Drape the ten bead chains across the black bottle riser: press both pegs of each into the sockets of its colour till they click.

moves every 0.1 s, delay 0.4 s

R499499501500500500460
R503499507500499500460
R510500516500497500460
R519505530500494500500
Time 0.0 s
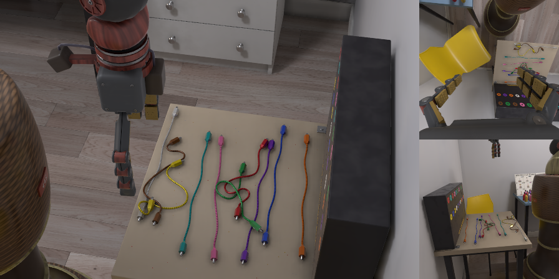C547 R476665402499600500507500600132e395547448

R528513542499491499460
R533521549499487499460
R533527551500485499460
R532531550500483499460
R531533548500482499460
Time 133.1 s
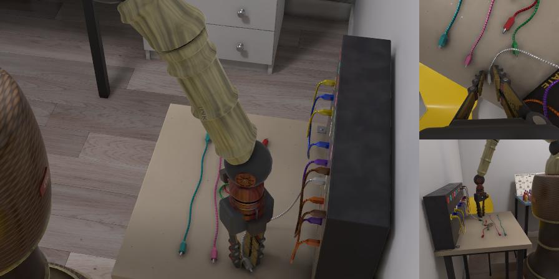C547 R518773430501600498588500547023e466612441

hold
hold
hold
hold
hold
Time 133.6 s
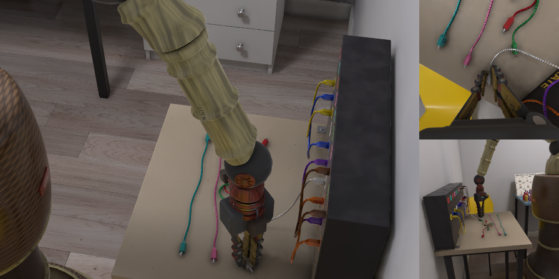C547 R518773430501600499588500547013e466612441

R499489500
R500476500500498500500
R504456502500493500500
R504444506500488500500
R509439514500483500500
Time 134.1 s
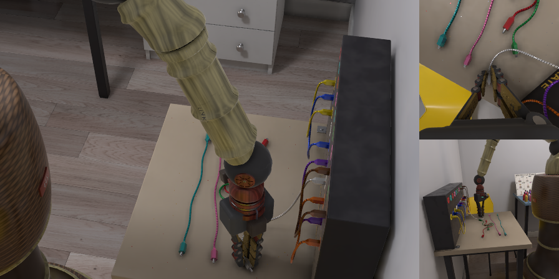C547 R518773430501600498588500547012e466612441

R511443524500478501500
R515456538499475501500
R518469550500473500500
R518480558500473500500
R519484560500473500500
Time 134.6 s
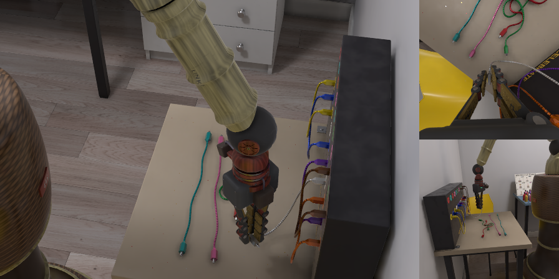C547 R520752433502600498580499561012e458596445

R518487561501475500500
R519488559501477500500
R525488554501482500500
R530492547501487500500
R535496531501493499500
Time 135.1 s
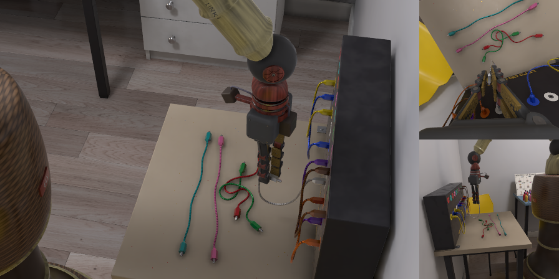C547 R528737455502600498547501588012e456589460

R535501515
R528502502
R518501497
R507499497
hold
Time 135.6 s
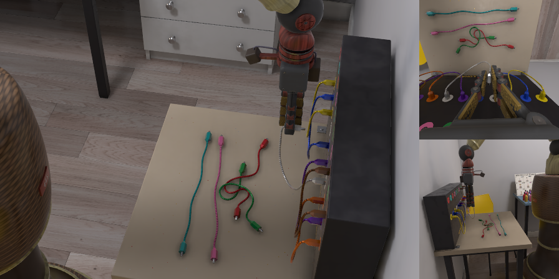C547 R543732485502600498515501599012e462595473

hold
hold
hold
hold
hold
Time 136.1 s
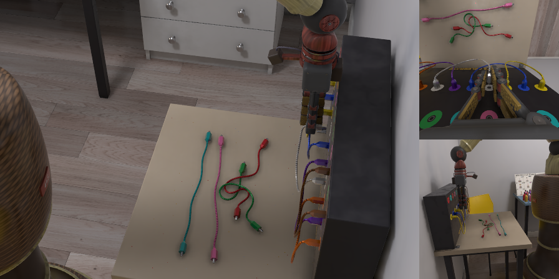C547 R552733485503600499515500599012e466600473

R499498498
hold
hold
hold
hold
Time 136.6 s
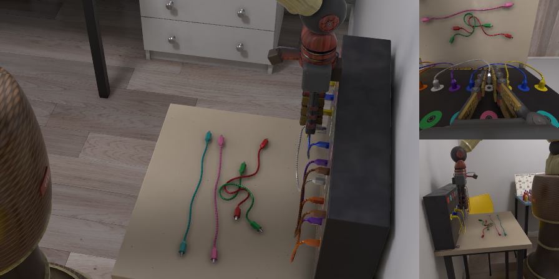C547 R552734485503600499515500599012e466601473

R501498499
R503498498501500501500
R506498497
R507498497
R507497498
R507496498500500499500
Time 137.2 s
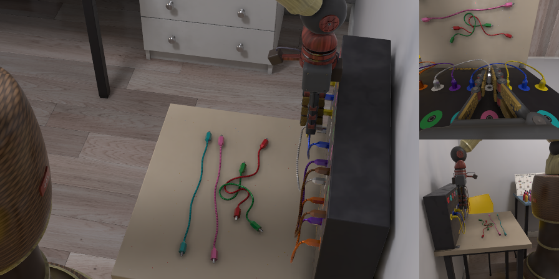C547 R553734485503600499515500599012e466601473

R511495497
R512495496
R511495497
hold
R503496498
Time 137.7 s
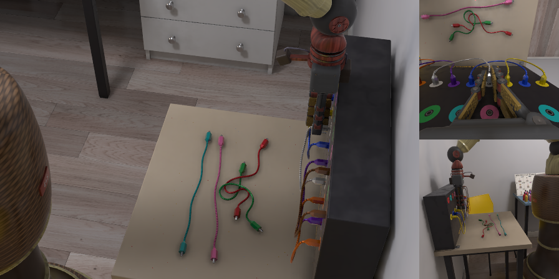C547 R556733484501600500515500599012e469604473

R499497499
R498497499
hold
hold
R498497499500500500500
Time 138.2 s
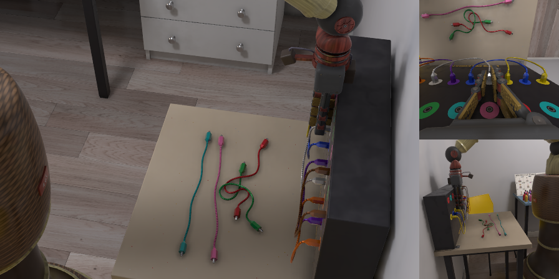C547 R557733484500600500515500599012e470606472

hold
hold
hold
hold
hold
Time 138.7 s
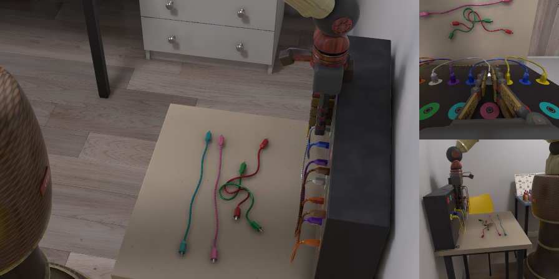C547 R557733484501600500515500599012e469604472

hold
hold
R498498499500500500514
hold
hold
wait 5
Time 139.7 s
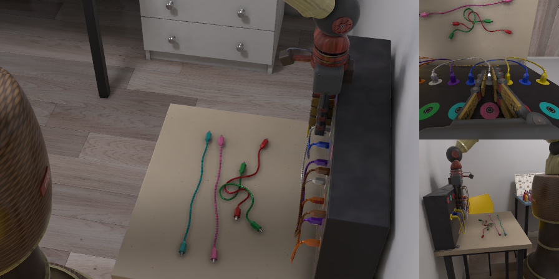C547 R557733484501600500515500599013e469604472

R497496499
R492489500500500499500
R483483500500501499500
R466483499500505499500
R451490496500511500500
R444503490500518500500
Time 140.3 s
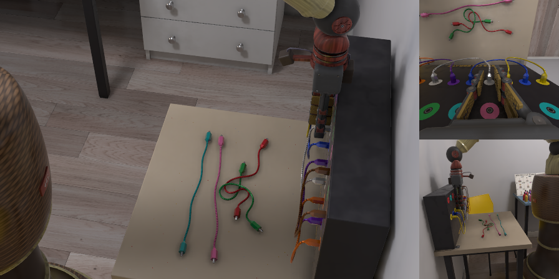C547 R557733484501600500515500599026e469604472

R449514481500523501500
R461526468500526501500
R475532459500528501500
R483536455500528501500
R487537455500527501500
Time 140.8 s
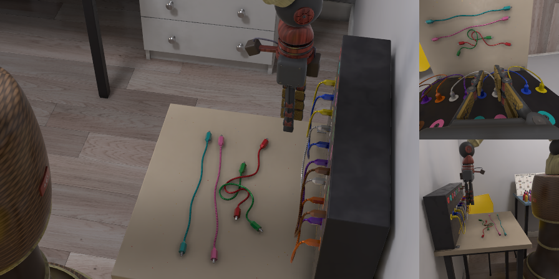C547 R538729483503600500530499596026e457589472

R489540461500524500500
R491542469500519500500
R494540481500512500500
R498533489499507499500
R499524496
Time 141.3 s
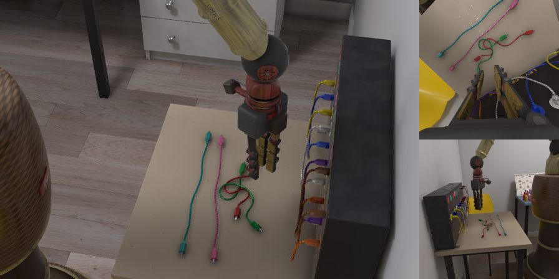C547 R525746463501600499572500570026e459594462

R499514499
R498506500
hold
hold
hold
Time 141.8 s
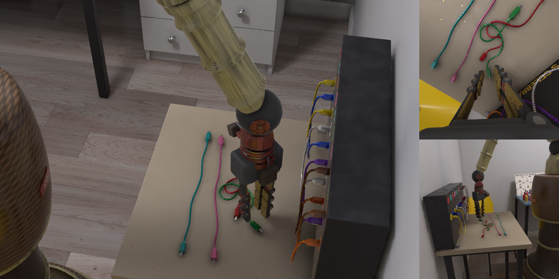C547 R523765453501600498585500553026e466607456

hold
hold
R500498500
hold
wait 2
R498502499
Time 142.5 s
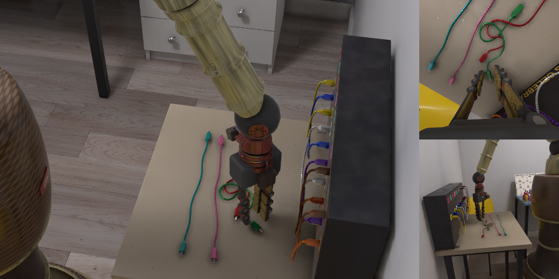C547 R523768453501600498585500553026e466609456

R498507499501499500500
R498510499
R499510499500500500500
R499507499
R499505500
hold
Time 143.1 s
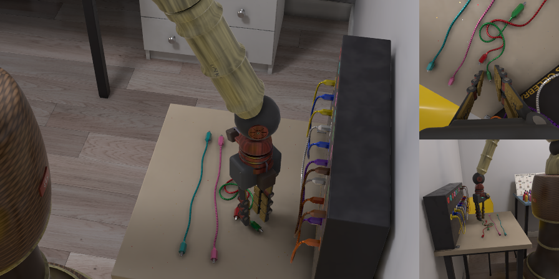C547 R523769453501600498584500554026e467610456

hold
R498502499500500500490
R498502499500500500490
R498502499500500500490
hold
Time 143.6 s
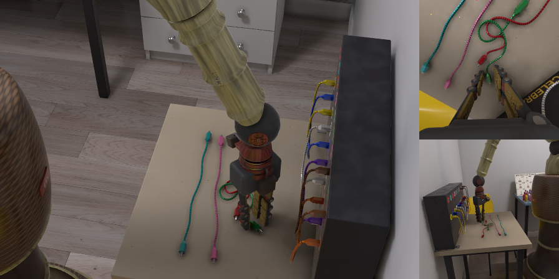C547 R523773453501600498584500554026e468613456

hold
R497501499499500500490
R497501499499500500492
R497501499500500500492
R497501499500500500484
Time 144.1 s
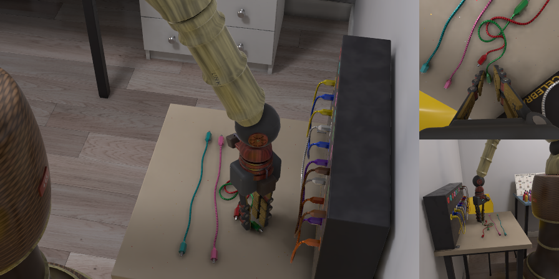C547 R523773453501600499584500554023e468613456

hold
hold
hold
hold
hold
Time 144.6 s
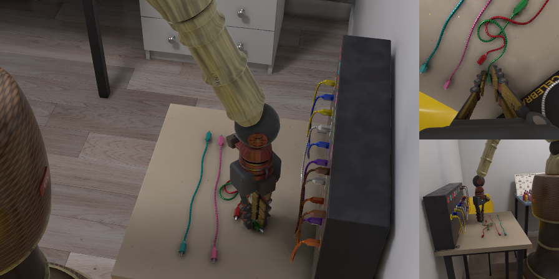C547 R523773453501600499584499554014e468613456

hold
hold
R496487499500499501500
R495472499500498501500
R494453500500493500500
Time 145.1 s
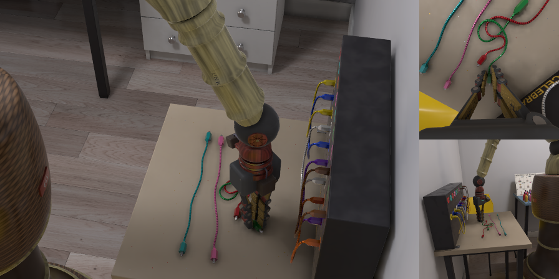C547 R523773453502600498584500554012e468613456

R490441501500488500500
R487434501500484500500
R486433501500480501500
R486434501500477501500
R487434502499476501500
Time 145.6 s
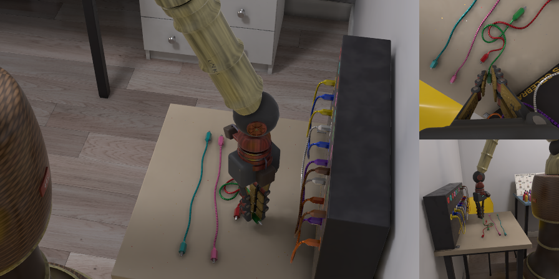C547 R521763453501600498582500558012e464604456

R488435504499476501500
R490437506500477501500
R493445510500481501500
R497454514500485501500
R503464522500487501500
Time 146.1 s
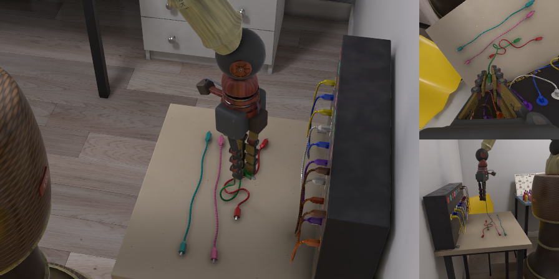C547 R515729454503600498556500583012e445579458

R508471532500489501500
R513479542500492501500
R517484546501495500500
R514484533
R509481512
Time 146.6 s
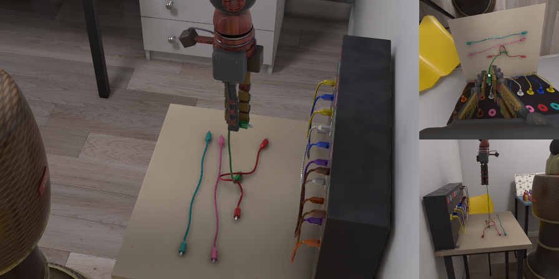C547 R513703461503600499526500596012e431565461

R504480483
R501483460
R500488451
R501492451
R502495453
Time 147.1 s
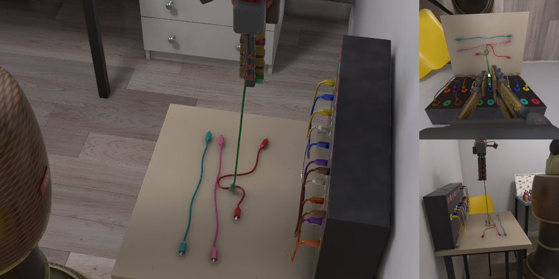C547 R520694479502600499518501598012e432565468

R501498453
R501501452
R501504451
R501508452
R501511457
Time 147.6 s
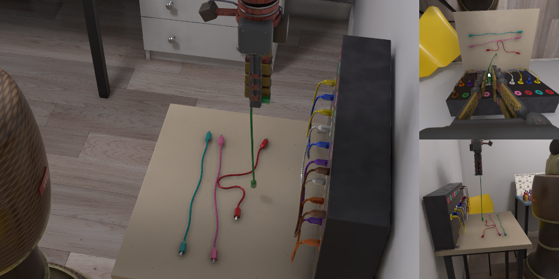C547 R521689456503600501518499598012e430563459

R502511479
R504509505
R505507527
R506506538
R507506541
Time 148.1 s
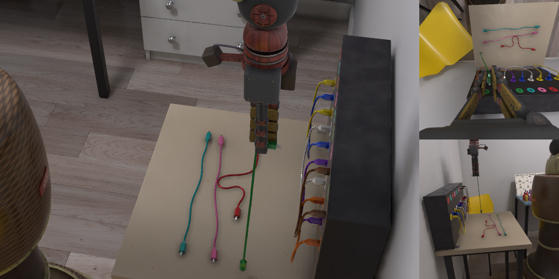C547 R523693432502600501518499598012e434566449

R507508540
R508516540
R511524540
R521528533
R532526522
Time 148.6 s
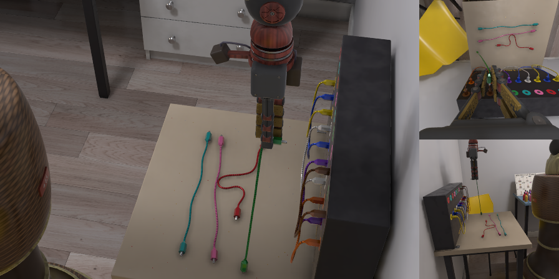C547 R526697442502600499518500598012e437568454

R537517508
R535508498
R525500495
R512498496
R504497498
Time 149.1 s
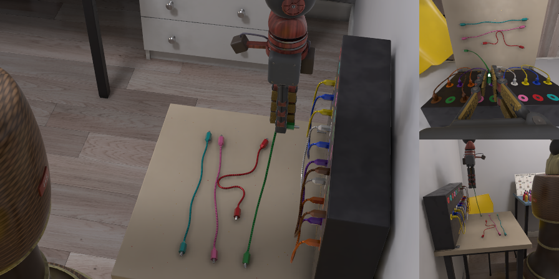C547 R534708462502600499518501598012e449578461

hold
hold
hold
hold
hold
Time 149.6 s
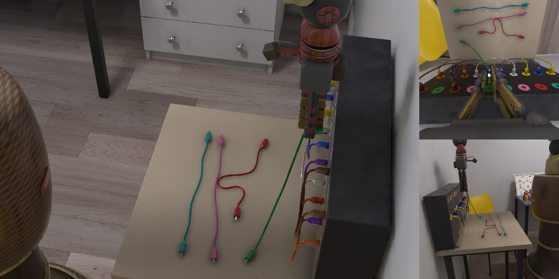C547 R548712462502600500518500598012e456585461

R498498498
hold
R498498498
hold
hold
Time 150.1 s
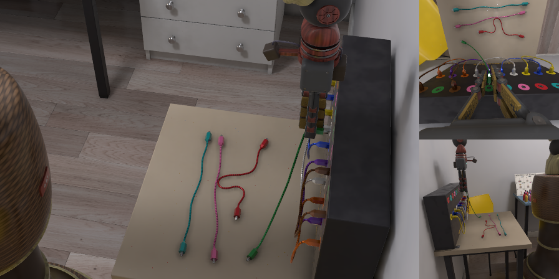C547 R548712462503600500518500598012e457585461

hold
R501498499
R504498498500499500500
R506498497
R506499497
R507498497
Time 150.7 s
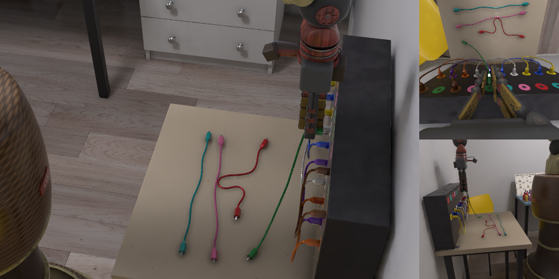C547 R548712462502600500518500598012e457585461

R507497498
R511496497
R513496496
R512496496
hold
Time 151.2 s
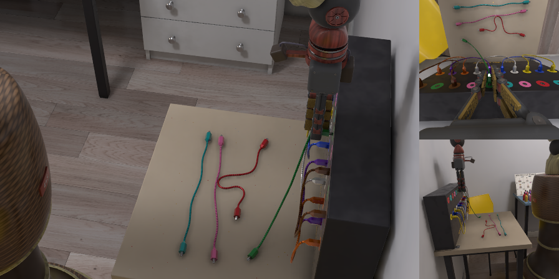C547 R551712461501600500517500598012e459588461

R503497498
R499497499
R498497499
hold
hold
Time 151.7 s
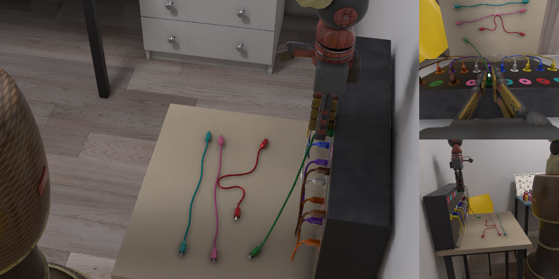C547 R552712461500600500517500598012e461590460

R498497499500500500500
hold
hold
hold
R498498499
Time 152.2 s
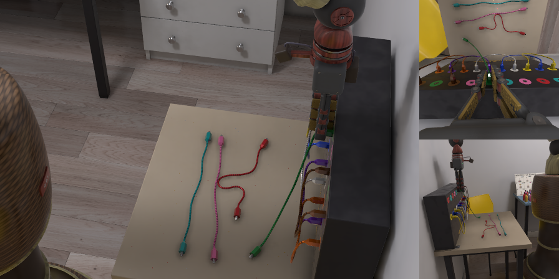C547 R552712461502600500517500599012e460589460

hold
hold
hold
R498498499500500500512
hold
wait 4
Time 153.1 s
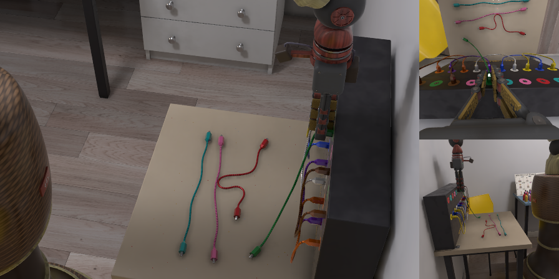C547 R552712461502600500517500599012e460588460

R497496500
R491488500500500499500
R481483500500503499500
R463488498500514499500
R450501495500525500500
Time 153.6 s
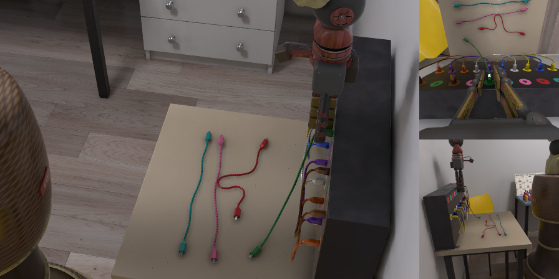C547 R552712461501600500517500599024e460589460

R454516490500534501500
R467527485500538501500
R481534482500540501500
R489534481501541500500
R492533481501541500500
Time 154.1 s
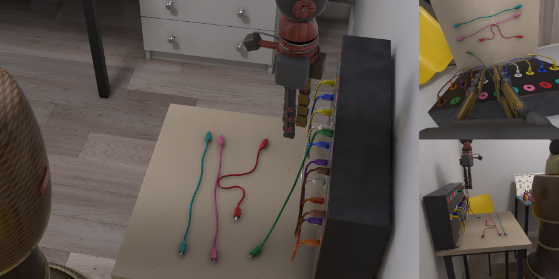C547 R536709460503600499541500591024e449578460

R493531482500540500500
R493531482500540500500
R495531481500541499500
R495533481500541499500
R496536482500540499500
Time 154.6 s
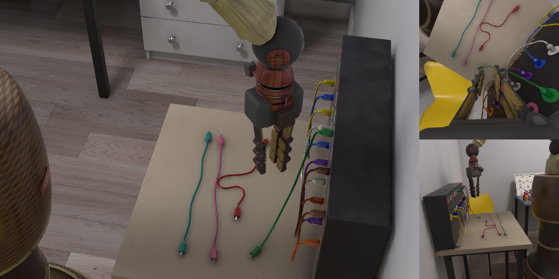C547 R528727451501600498592500540024e451583456

R495542483500540500500
R496545484500538500500
R496544487500528499500
R498538492500517499500
R498528497500508499500
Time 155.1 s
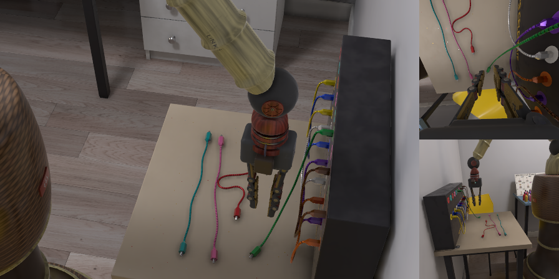C547 R526746442499600498595500468024e459594451

R499517499
hold
R499500499
hold
hold
